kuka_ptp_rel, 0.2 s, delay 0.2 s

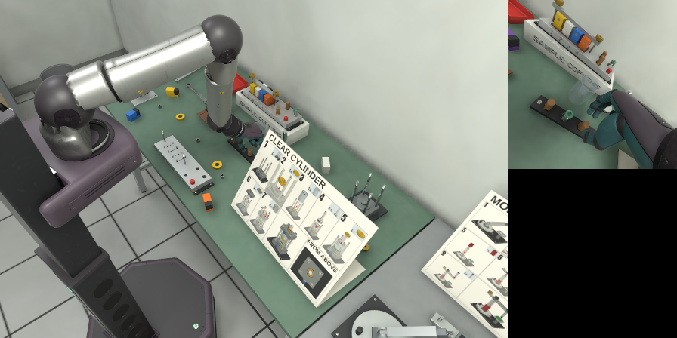R joints 32 78 21 100 13 -36 -33, 549 -100 63, 4 -1 -100, 97 -25 5, 30, tips 15 24 124, 23 70 125, 7 70 125, -10 40 66, -22 40 59. Torso joints 902. Base. Camera -189 -688 1009, 52 40 -75, 61 -79 0

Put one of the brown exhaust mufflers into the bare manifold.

PTP_REL {A1 0.04, A2 0.70, A3 -0.10, A4 -0.40, A5 -0.45, A6 -0.22, A7 0.20}
GRIP(17.9)
SET_thumb({thumb_x 0.1, thumb_y 2.3, thumb_z 0.0})
SET_index({index_x 0.0, index_y -2.9, index_z 0.0})
SET_middle({middle_x 0.0, middle_y -3.5, middle_z 0.0})
